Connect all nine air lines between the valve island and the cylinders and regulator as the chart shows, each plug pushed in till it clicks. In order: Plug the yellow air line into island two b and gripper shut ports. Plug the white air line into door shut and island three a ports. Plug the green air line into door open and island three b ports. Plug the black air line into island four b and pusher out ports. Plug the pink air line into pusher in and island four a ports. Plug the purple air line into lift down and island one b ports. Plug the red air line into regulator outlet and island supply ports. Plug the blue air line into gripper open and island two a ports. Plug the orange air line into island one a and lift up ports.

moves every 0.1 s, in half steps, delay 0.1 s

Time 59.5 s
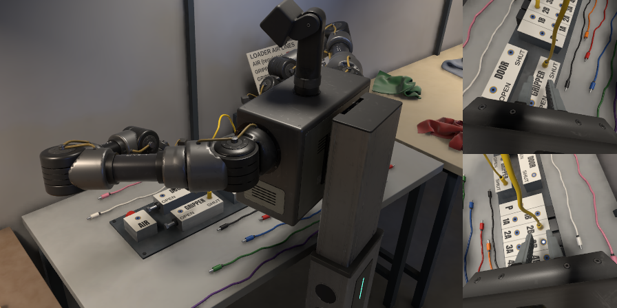C532 R511719620459585466438501578026e589639675 L469722558534585540573503432026e408649482

R492458516525502466500e396406487 L429482499471502529500
R490462522523502468500e403410477 L422490499471504529500
R489474528523502468500e404422471 L418498501471504529500
R485484533525502466500e400434466 L414504504471504529500
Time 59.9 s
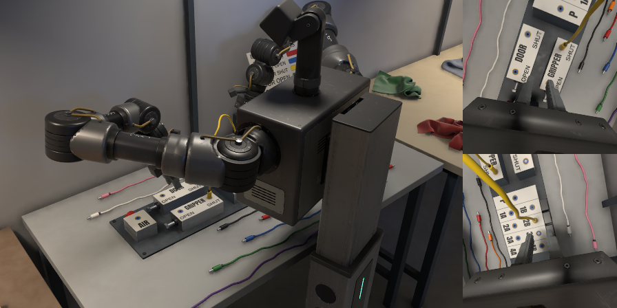C532 R510711624479596482439502579026e570621671 L453719558517596522571503430026e410635493

R483496537523502468500 L411510504473502530500
R482506538523500468500 L409514505473504530500e522468565
R483516537523500468500 L411518504473504530500e528466571
R484524535525500469500 L412520503471504529500e534464577
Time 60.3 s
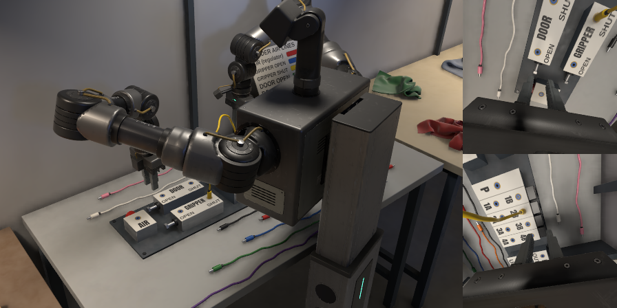C532 R506713633504600500440502580026e550614664 L433722558495600501568504427026e414628505

R488530533525502469500 L412520503473502530500e535478578
R488534530525502469500 L414520504473504530500
R489538528523502468500 L417522503473504530500e539504580
R488538526522500469500 L418522501473504530500e547502585
